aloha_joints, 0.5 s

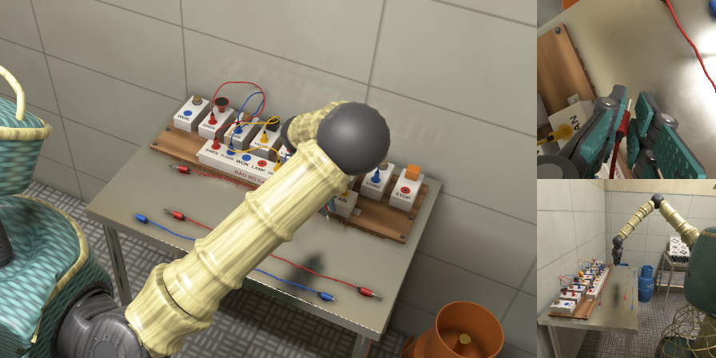R joints 137 28 22 110 -75 -58 6, 721 -322 981, 8 -35 -93, -74 61 -29, 13. Torso joints 650. Base. Camera -319 -665 2198, 62 30 -72, 47 -88 4
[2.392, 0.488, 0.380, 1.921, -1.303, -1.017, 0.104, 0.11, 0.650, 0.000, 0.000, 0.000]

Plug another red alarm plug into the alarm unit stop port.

[2.367, 0.647, 0.459, 1.947, -1.296, -0.645, 0.519, 0.00, 0.650, 0.000, 0.000, 0.000]
